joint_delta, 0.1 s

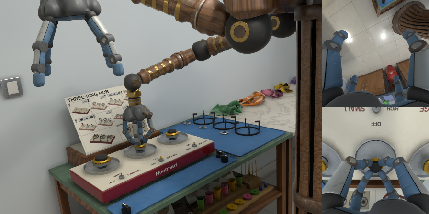R joints 23 77 -102 87 77 -78 41, 698 -20 132, 0 0 -100, 90 43 0, 33, tips 0 -26 179, 26 0 179, 0 27 179, -26 0 178. L joints -6 113 72 116 -118 -96 -25, 359 626 580, 0 0 -100, 0 -100 0, 195, tips 0 110 179, 110 0 179, 0 -110 179, -110 0 179. Torso joints 443. Base. Camera -171 1145 661, 51 -82 -25, -86 -51 -10

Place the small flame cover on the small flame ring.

R500500500500500500500503t500499500i501500500m500501500r499500500 B500500500
